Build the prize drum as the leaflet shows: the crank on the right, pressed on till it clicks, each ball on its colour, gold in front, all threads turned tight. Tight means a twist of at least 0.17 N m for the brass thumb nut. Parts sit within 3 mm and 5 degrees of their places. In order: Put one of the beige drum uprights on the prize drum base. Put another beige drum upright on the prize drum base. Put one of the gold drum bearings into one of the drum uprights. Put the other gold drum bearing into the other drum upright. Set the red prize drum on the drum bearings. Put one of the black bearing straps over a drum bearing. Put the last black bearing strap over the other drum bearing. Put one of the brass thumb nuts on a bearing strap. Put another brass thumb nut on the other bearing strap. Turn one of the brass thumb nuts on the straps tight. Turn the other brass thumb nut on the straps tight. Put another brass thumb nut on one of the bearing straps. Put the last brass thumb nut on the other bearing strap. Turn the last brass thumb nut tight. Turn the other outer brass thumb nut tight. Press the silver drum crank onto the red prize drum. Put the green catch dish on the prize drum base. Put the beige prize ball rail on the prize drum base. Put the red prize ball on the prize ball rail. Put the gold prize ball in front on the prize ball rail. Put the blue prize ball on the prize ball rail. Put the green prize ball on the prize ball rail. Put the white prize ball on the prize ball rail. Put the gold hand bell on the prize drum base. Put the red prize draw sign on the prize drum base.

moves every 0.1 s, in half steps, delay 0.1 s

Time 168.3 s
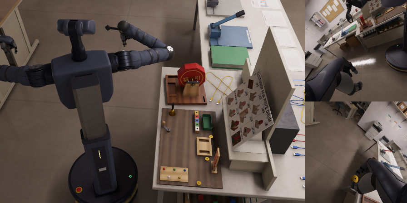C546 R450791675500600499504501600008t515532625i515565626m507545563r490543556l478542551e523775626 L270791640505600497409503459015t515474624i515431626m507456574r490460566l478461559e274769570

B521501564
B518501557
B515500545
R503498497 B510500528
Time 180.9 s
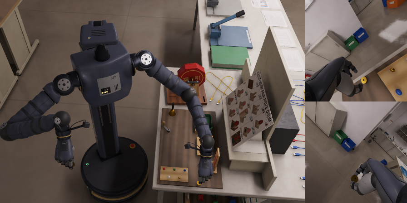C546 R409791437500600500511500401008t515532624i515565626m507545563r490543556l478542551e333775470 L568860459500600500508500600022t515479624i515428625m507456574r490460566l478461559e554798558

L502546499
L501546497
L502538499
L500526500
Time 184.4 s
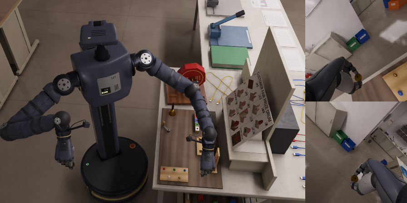C546 R409791437500600501511500401008t515532624i515565626m507545563r490543556l478542551e333775470 L568840458500600500507500600010t516471624i515435625m507456565r490458558l479459552e559791560

L500394500m500499498
L500394500i501509498r500499498
L500394500
L500398500i501510497l500499499
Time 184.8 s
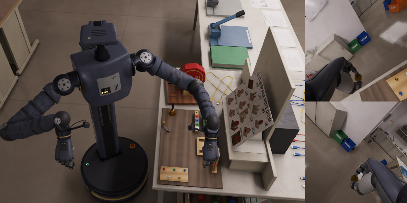C546 R409791437500600501511500401008t515532624i515565626m507545563r490543556l478542551e333775470 L568816458500600500507500600010t516470624i515436625m507455563r490458557l479459552e562783559

L500402500t500490497
L500418500e506460483
L500444500e504470488
L500468500e502484493
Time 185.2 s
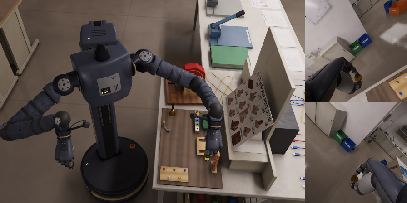C546 R409791437500600501511500401008t515532624i515565626m507545563r490543556l478542551e333775470 L568795458500600500507500600010t515470624i515436625m507455563r490457556l478458551e564774556

hold
hold
hold
L500500500
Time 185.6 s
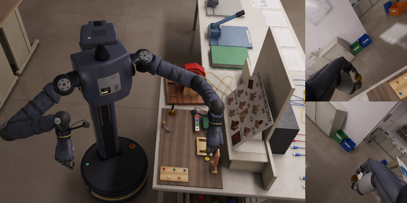C546 R409791437500600501511500401008t515532624i515565626m507545563r490543556l478542551e333775470 L568791458500600500507500600010t515470624i515436625m507455563r490457556l478458551e564772555

B498500503
B490500510
B480500520
B469499529
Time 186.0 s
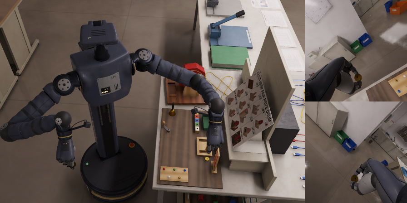C546 R411791438500600501513501401008t515532624i515565626m507545563r490543556l478542551e334775471 L570792463500600501505499600010t515470624i515436625m507455563r490457556l478458551e564772559

R500494511t500510498 L499492513 B460499538
L500494511 B452498545
B445498553
L499500503500498500500 B440497558
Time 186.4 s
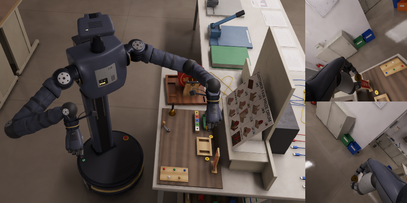C546 R419791454500600501525501403008t514532625i515565626m507545563r490543556l478542551e337775474 L573791499500600500492500600010t515470624i515436625m507455563r490457556l478458551e556772589

L497498503 B436497562
R499498503 B434496564
Lt502492498i501508498 B435496564
Lt502494499i501506499 B437496562
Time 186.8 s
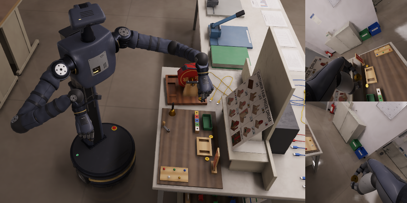C546 R426791478500600500544501410008t514532625i515565626m507545563r490543556l478542551e342775482 L568791553500600500472500596010t515470624i515436625m507455563r490457556l478458551e535772636

Lt502495499i501505499m500501501r499501501l500501501 B440497558
Lt501495499m500501502r500501502l501501502 B445497553
B452498547
Lm500500502r500500502 B460498538
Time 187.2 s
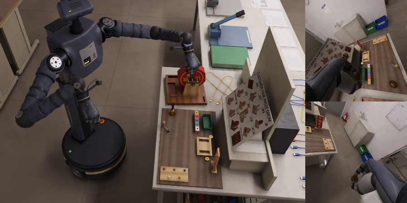C546 R428790501500600500559500419008t514532625i515565626m507545563r490543556l478542551e346776490 L555791599500600500456500590010t516471624i515436625m507456564r490458557l478459552e506772677

R500502496 L502502495 B470499529
B480499519
L504502492 B491499509
R502504495 L504502492 B503499508
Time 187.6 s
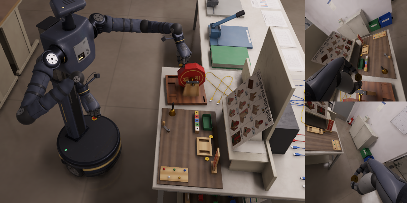C546 R427790511500600500565500424008t514532625i515565626m507545563r490543556l478542551e346775495 L546791619500600500449500586010t516471624i515436625m507456566r490458559l479459553e489772695

B516500519
R508502497t502511497 B530501537
L510506503 B542502552
L513508506t500494498 B552503560
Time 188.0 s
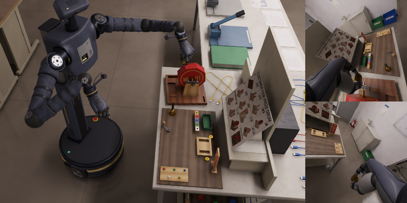C546 R442790510501600501570500428008t515532625i515565626m507545563r490543556l478542551e358775491 L554790625500600500443500582010t516471624i515436625m507456566r490458559l479459553e491772698

B558503566
Li500506498 B560504568
R500500500 Lm499500499r500500499 B558504567
L497498503 B553503560
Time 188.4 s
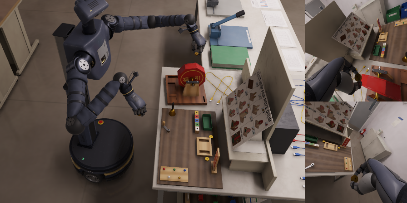C546 R490791517500600501583501444008t515532625i515565626m507545563r490543556l478542551e408775482 L576791653500600500428499569010t515471624i515436625m507456566r490458559l479459553e499772711

B545503550
B534502539
R491496499 L493494498 B521501522
L492494495
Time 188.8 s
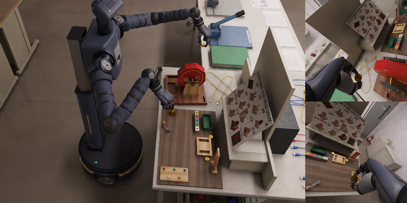C546 R522791529499600500590501456008t515532625i515565626m507545563r490543556l478542551e450775482 L588792675499600500419499559010t515471624i515436625m506456565r490458558l479459553e502772722

R488496496 L491492493
hold
hold
hold
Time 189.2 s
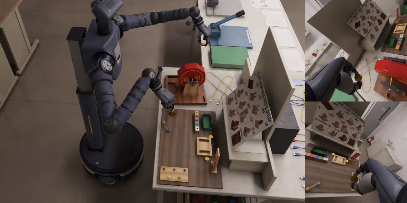C546 R521790528500600500590500456008t515532625i515565626m507545563r490543556l478542551e453775482 L587790674500600500419500558010t515471624i515436625m506456565r490458558l479459553e503772723

hold
hold
hold
R502502510499494498500 L496502500500494500500
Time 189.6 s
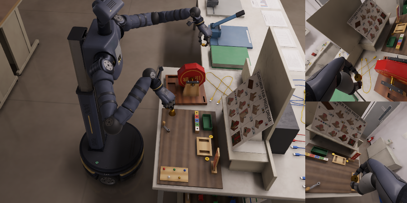C546 R521791529500600500590501456008t515532625i515565626m507545563r490543556l478542551e453775482 L588791674500600500419500558010t515471624i515436625m506456565r490458558l479459553e504772723

R509508524499488498500 L497512499498488501500
R517514541499478498500 L497524499497480503500
R522520554499470496500 L493530498495470504500
R525524561499466496500 L490532495495466504500
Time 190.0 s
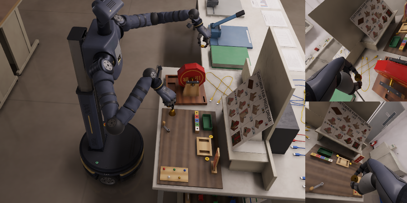C546 R524793535501600500595499468008t515532625i515565626m507545563r490543556l478542551e455778483 L587795674498600498412499548010t515471624i515436625m506456565r490458558l479459553e502773723

R524524566500464496500 L489532493497464503500
R525522568500464494500 L490534495497464503500
R527524567498464494500 L490536497495464504500t501493499i501507499
R527524567498464494500 L490536497495464504500
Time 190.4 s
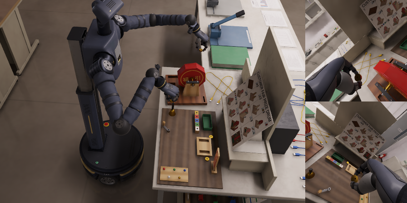C546 R530798550505600499600495495008t515532625i515565626m507545563r490543556l478542551e462784488 L585802673497600494403498522010t515471624i515436625m506456565r490458558l479459553e500777725

R527524567500462494500 L490534495495464504500
R524526566500462496500 L489534493496464506500i501507498
R524526566500464496500 L490534495498462505500
R526524565500464494500 L490534495497462503500
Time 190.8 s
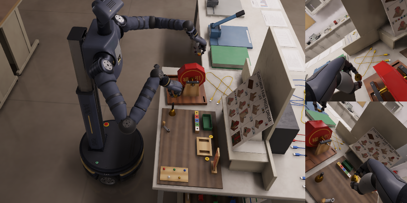C546 R536804565508600500597492523008t515532625i515565626m507545563r490543556l478542551e469790495 L582810672496599490400495495010t515471624i515436625m506456565r490458558l479459553e499781724

R527524567500464494500 L490534495495464504500
R527524567500464496500 L490536495495464504500
R527524567499462496500 L490534495495464504500
R526524565498462494500 L490534495495464504500e503514486
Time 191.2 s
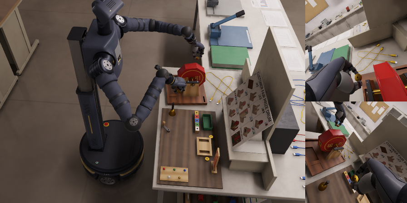C546 R542810580511599502586490549008t515532625i515565626m507545563r490543556l478542551e476795502 L580818670497599485406492467010t515471624i515436625m506456565r490458558l479459553e498786722

R526524565500464494500 L490534497497464503500e503514486
R524524566500464496500 L490534495498466505500e505518483
R524524566500464496500 L490530495496468506500
R526524565500464496500 L493522498497476503500
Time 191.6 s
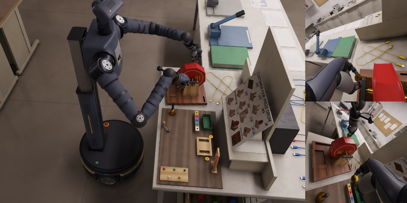C546 R547815594513599504568488572008t515532625i515565626m507545563r490543556l478542551e483798510 L578825669498598481418487443010t515471624i515436625m506456565r490458558l479459553e499790719

R527524567500464494500 L495514498498484501500
R527524567500464494500 L497506499
R526524565498462494500
R526522565498462494500 L500500500
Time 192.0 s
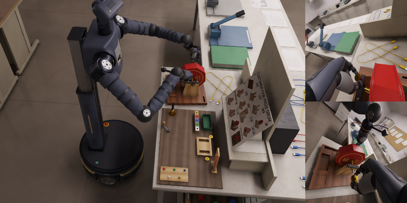C546 R554821609515599508545486588008t515532625i515565626m507545563r490543556l478542551e491798521 L577828669499598479425486436010t515471624i515436625m506456565r490458558l479459553e499792717

R526524565500464496500
R525524561500466496500
R523520556500468496500
R518514542500476496500
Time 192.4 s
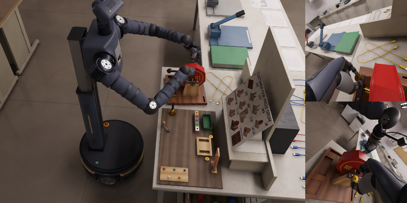C546 R559826624516598511519486597008t515532625i515565626m507545563r490543556l478542551e498797534 L577828669499598479425486436010t515471624i515436625m506456565r490458558l479459553e499792717

R510510528499484496500
R504504511
R501500502
hold
